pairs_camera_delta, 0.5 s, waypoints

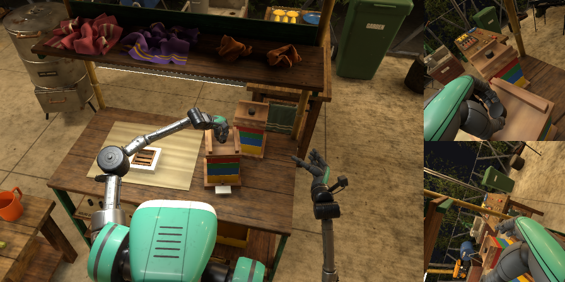R 322 50 1137, -55 -68 49, 76 -16 63, 96, tips 15 -12 123, 21 106 124, 4 106 125, -13 107 122, -28 104 102. L 46 -16 1386, 21 70 69, -47 69 -55, 23, tips 16 -27 124, 21 -66 126, 4 -65 125, -13 -59 121, -28 -61 110. Base. Camera 1264, 0 -68 -73

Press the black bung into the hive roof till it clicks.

R: position x=+0 y=-1 z=+1 | L: position x=+0 y=+15 z=+17 rotation rx=+0.2 ry=-0.5 rz=+0.5 grip=-15 thumb thumb_x=+3 thumb_y=-27 thumb_z=-10 index index_x=-1 index_y=+18 index_z=-6 middle middle_x=+1 middle_y=+9 middle_z=-3 ring ring_x=+0 ring_y=+0 ring_z=+0 | base forward=+0 left=+0 turn_left=+0.0
